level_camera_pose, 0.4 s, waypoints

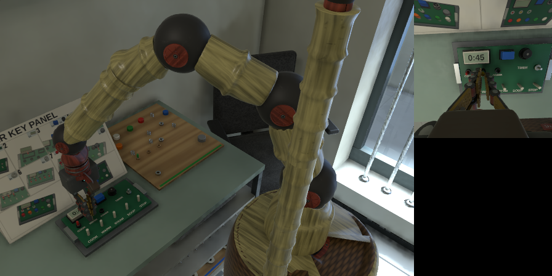R -329 881 730, 0 100 0, 69 0 72, 7. Base. Camera 946, 1 63 78, 100 -2 0
R418720432500600500569500572007 B500500500

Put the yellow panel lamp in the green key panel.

R418722433500600500569500572007
